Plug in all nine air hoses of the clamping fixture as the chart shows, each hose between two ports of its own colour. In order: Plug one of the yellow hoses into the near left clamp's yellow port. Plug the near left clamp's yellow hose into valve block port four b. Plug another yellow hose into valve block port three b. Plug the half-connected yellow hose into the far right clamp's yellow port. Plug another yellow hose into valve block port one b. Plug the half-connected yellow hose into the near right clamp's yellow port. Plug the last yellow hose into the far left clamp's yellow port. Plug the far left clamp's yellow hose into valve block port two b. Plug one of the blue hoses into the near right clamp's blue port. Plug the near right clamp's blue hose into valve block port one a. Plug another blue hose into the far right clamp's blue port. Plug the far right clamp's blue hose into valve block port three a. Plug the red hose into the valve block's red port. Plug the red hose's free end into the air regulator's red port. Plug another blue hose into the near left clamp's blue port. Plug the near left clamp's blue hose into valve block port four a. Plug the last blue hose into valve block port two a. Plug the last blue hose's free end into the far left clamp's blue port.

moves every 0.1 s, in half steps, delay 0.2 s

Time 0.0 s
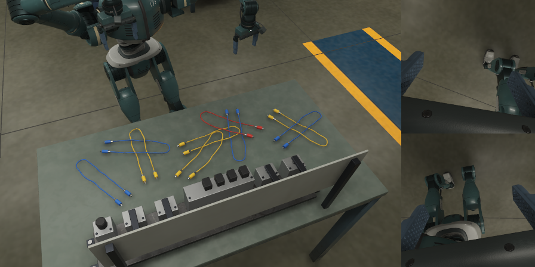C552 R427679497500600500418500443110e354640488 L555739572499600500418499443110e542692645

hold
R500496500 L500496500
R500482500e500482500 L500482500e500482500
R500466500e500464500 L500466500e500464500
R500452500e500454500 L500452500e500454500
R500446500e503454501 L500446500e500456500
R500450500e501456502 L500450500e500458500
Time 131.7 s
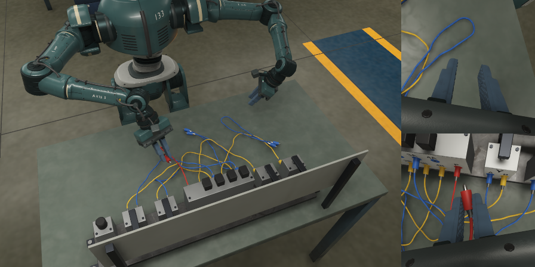C552 R471716385533586461423500436012e380657421 L554735477451587506512500599028e574677548

R396546439500520500500
R398558445500520500500
R402566450501520502500
R406574455500518500500
R411580457500518500500
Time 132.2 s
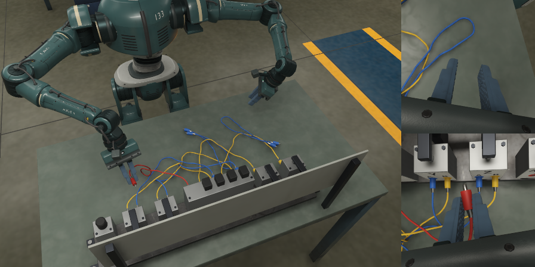C552 R444729370525587457413500450012e364663425 L554735477451587506512500599028e574677548

R414590460498518501500e474534511
R425592462498516501500e487532507
R448580467500510500500
R470564470500506500500
R489534481
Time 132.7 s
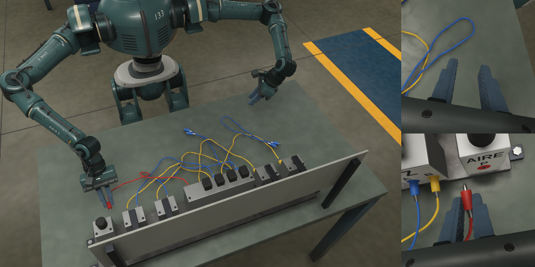C552 R424751360519586453407500463012e358673427 L554735477451587506512500599028e574677548

hold
hold
hold
hold
hold
hold
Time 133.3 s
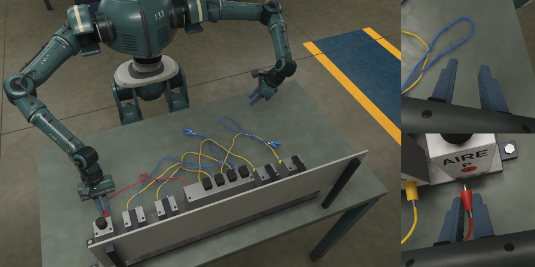C552 R422755358518586453407500464012e360675426 L554735477451587506512500599028e574677548

R494502489503502501500 L475502490
R491504480505502502500 L448506478500502500500
R497504478 L415512464
R504502482 L398516455500502500500
R507500485 L389518454500502500500
R505498485 L389520454e494532434
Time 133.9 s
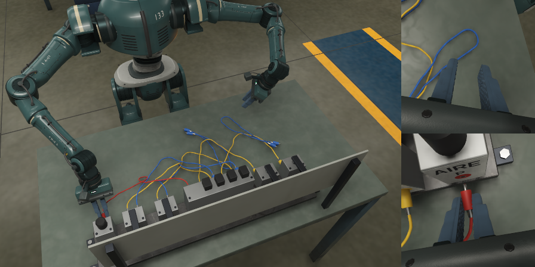C552 R421756355517588455407500464012e363676425 L541737472451587507513500599028e574681541

R507500483 L386524453499502503500
R509500478 L388526452
R510500473 L393536455500502500500
R511500471497500499500 L400544457500502500500
R512498473 L424550465
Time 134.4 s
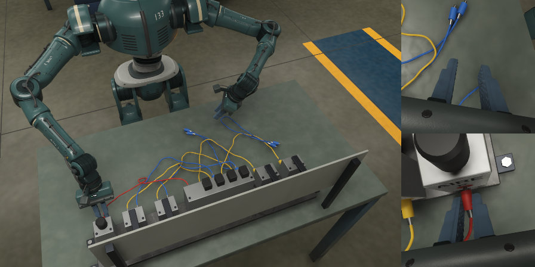C552 R422756352516588456407500464012e366677424 L512743461450587508515500599028e570692522

R508496480 L452548477498502501500
L479532488
L494514494500500500500
hold
hold
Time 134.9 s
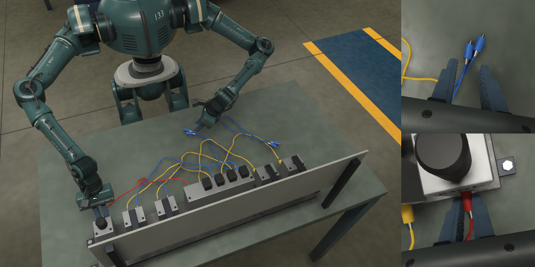C552 R423756351516589457407499464012e367677424 L498752455451587508517500599028e565699514

hold
R509496482
R504496492
R499496503e486492503
R498496505e490488501 L502500499
Re492494503
